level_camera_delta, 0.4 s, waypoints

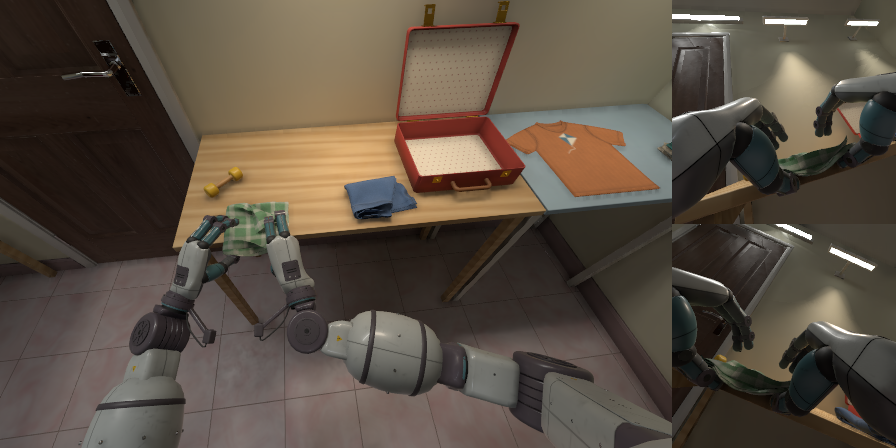R -150 565 386, -32 40 86, -4 -91 40, 48, tips 21 21 153, 30 88 154, 6 90 154. L -252 566 373, 43 35 83, 4 91 -41, 60, tips 21 -13 154, 30 -96 155, 6 -89 155. Base. Head -6 54. Camera 600, 0 81 59, 100 0 0

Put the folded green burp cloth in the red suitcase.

R501505498500500500486t500508500i500493500m500493500 L501504497500500500484t500492500i500510500m500510500
